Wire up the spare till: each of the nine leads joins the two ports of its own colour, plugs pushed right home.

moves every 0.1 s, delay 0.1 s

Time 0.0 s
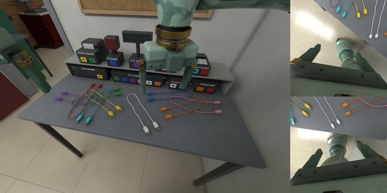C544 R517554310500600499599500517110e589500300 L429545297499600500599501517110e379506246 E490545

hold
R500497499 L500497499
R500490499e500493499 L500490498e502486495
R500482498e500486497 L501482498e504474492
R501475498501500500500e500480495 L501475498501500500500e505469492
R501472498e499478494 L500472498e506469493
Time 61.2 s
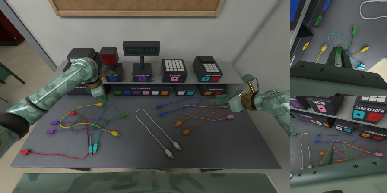C553 R586608326464573558585500552034e623585227 L447623335508600504539500408018e400579279 E500553

L464474482507496484500
L463477482507494484500
L462479481508492484500
L460482480508490485500
L460485479508489487500
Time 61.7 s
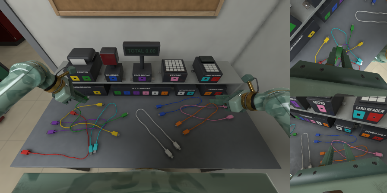C553 R586609326464573558585500552034e623586226 L427610326535592520549500413018e378571254 E500553

L467490482506489490500
L474494486505490493500e490482461
L478496487504491494500e501508463
L472498483505487494500e511526456
L464501478505483494500
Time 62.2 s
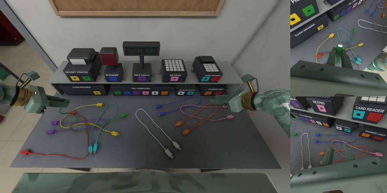C553 R586608326464573558585500552034e623585226 L412606317543582537564500424018e369560229 E500553

L458505474505479495500
L457508473505477496500
L457512473503476497500
L457515474502477498500
L457519476500477500500
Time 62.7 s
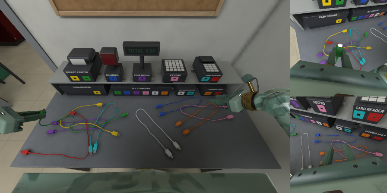C553 R586608326464573558585500552034e623586227 L390609304530575558589500454018e381575203 E500553

L457523478498478500500e523514480
L458527481496479501500e517512489
L458531483494481501500e511509496
L460534486491482501500e503506504
L462537489488483500500e495503511
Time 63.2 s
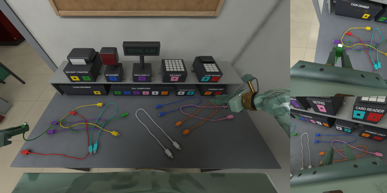C553 R586608326464573558585500552034e623586227 L367622293507579561599500489018e391581193 E500553

L466539496485485500500e487501521
L470540503482487499500
L477539511480489498500
L484536518479491498500
L491531522480495498500e482496558
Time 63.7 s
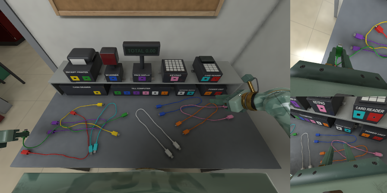C553 R586608326464573558585500552034e624586227 L351642294496594535599499514018e383580207 E500553

L495526522482497498509
L498520518486499498500
L500514513491500499515
L502508508495501499500
L502501504
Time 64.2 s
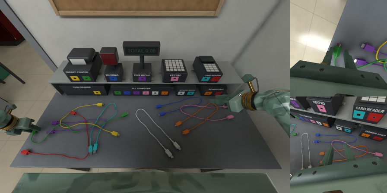C553 R586608326464573558585500552034e624585227 L349654303498600510598500517033e379580234 E500553

L501490501499500500500
L500479498
L500470497
L501465498
L501468499
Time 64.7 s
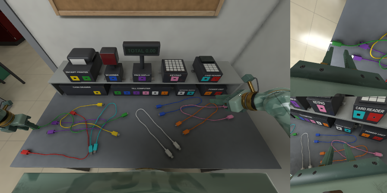C553 R586608326464573558585500552034e624586227 L349644303498600508598500517033e377577234 E500553

L500477499
L500487499
hold
hold
hold
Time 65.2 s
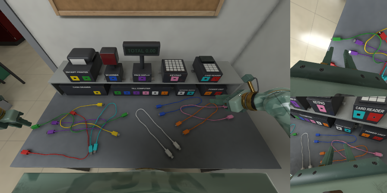C553 R586608326464573558585500552034e624586227 L350636303498600508598500517033e373571231 E500553

hold
hold
hold
hold
hold
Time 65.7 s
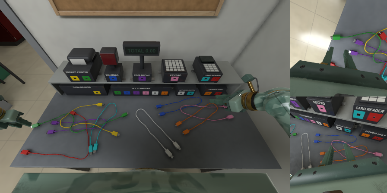C553 R586608326464573558585500552034e624586227 L350636303499600508599500517033e373571231 E500553

hold
hold
L506497501500505500500
L514494501500510500500
L524491502501516500500
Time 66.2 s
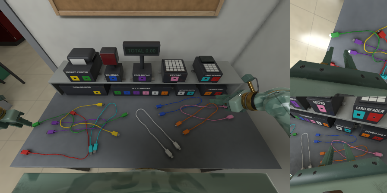C553 R586608326464573558585500552034e624586227 L351635304499600508599500513033e373571231 E500553

L530490502501520500500e500500493
L527492502501518500500e501502496
L519495502500513500500
L509497501500507500500
L503499500
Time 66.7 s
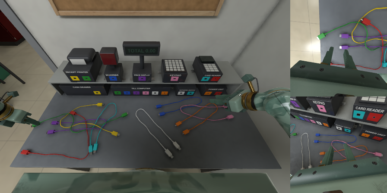C553 R586608326464573558585500552034e623585227 L363631305501600509599500484033e373570229 E500553

hold
hold
hold
B500505500
B500513500
B500522500
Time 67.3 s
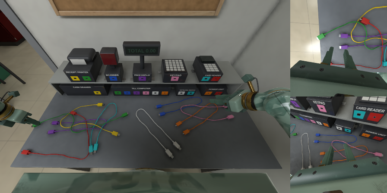C553 R586609326464573558585500552034e623586227 L363631305501600510599500483033e373570228 E500553

B500530500
B500538500
B501543500
B501548500
B500551500
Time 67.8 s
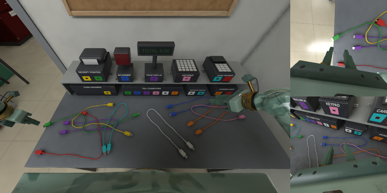C553 R586608326464573558585500552034e626586227 L364631305501600510599500483033e375570229 E500553

B500552499
B500551500
B501548500
B501544500
B500539500
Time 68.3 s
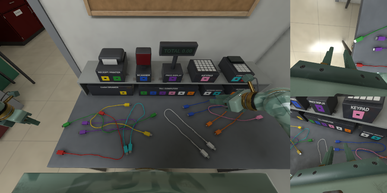C553 R586608326464573558585500552034e626586227 L364632305502600510599500483033e376570228 E500553

B500531500
B500523500
B500514500
hold
hold
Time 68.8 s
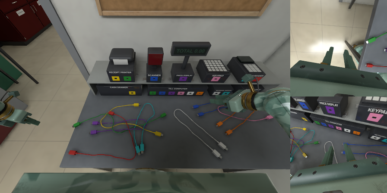C553 R586608326464573558585500552034e624586227 L364632305502600510599500483033e374570228 E500553

L503499500500501500500 B500500500
L508499501500505500500
L515500501501511500500
L528500503501520500500
L541499504501527500500
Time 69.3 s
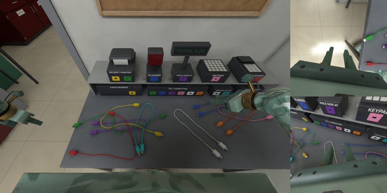C553 R586608326464573558585500552034e624586227 L369632305503599510596500472033e373571228 E500553

L549500505501533500500e505509506
L551504505501535499500
L551509505501535499500
L549513505501533499500
L542519504501528498500e516524511
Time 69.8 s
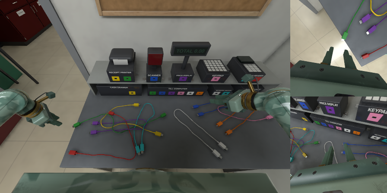C553 R586608326464573558585500552034e624586227 L394634308509599507563500422033e376575232 E500553

L532523503501521498500
L519520501501513499500
L509514501501506500500
L503507500
L500502500500500500500
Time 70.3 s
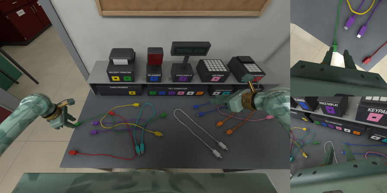C553 R586608326464573558585500552034e624585227 L406644309513599505538500408033e383585236 E500553

hold
hold
L499503501500497500500
L497506502500494500500
L495512504500491500500
L494516505500490500500
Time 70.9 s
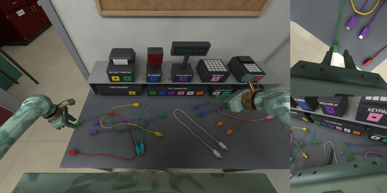C553 R586608326464573558585500552034e624585227 L405646310512599506544500410033e384586236 E500553

L495518504500491500500
L497517503500494500500
L498512501
L499507500
L500503500
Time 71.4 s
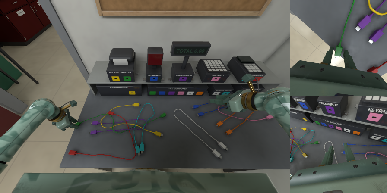C553 R586608326464573558585500552034e624585227 L404654311512599507553500415033e387590237 E500553

L500501500
hold
L500500499500500500467
hold
L500499500
hold
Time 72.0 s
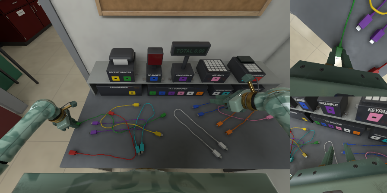C553 R586608326464573558585500552034e624585227 L404655311512599507553500415018e388590237 E500553

hold
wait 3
L500494499
L500488497501501499500e496496495
L499477492501505498500e490490491
L499468487502509497500
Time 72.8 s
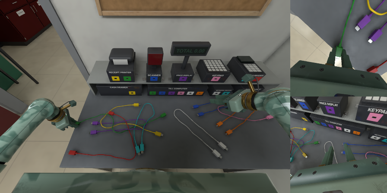C553 R586608326464573558585500552034e624585227 L404652311512599508553500415018e387589236 E500553

L497463480502512495500
L496462474502515494500
L493462470502515494500e481470472
L490465467501513495500e487474468
L485472464500512496500e493480466
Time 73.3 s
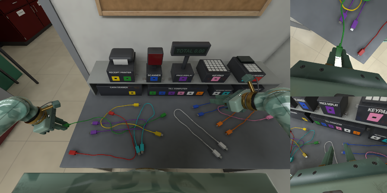C553 R586608326464573558585500552034e624586227 L401634300522597508533501406018e376576225 E500553

L482481463500511498500
L478497465500509500500
L476514471499508502500
L476529480499508504500
L478537490499510505500
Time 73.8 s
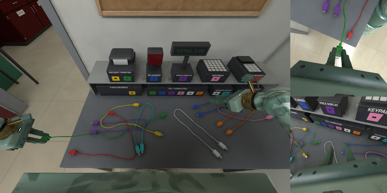C553 R586608326464573558585500552034e623586227 L391628283525597504516500401018e377572209 E500553

L482538505500514506500e508520514
L485534519501519506500e505520528
L490524533501524506500e501515541
L495514542501526505500e501512548
L501507547502528504500e504512551
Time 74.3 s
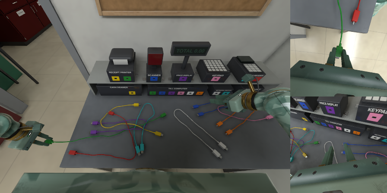C553 R586608326464573558585500552034e624585227 L383646287517598497486500401018e380581218 E500553

L507504548502529503500e510513550
L513502547502530503500
L518502545502531503500
L524502541502531502500
L529502538502532501500
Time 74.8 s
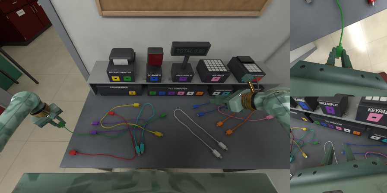C553 R586608326464573558585500552034e624585227 L387649311509599491436499423018e386587245 E500553

L532502532502533500500
L534503526501533500500
L534505518501533500500
L532506512500534500500
L528507505499532500500
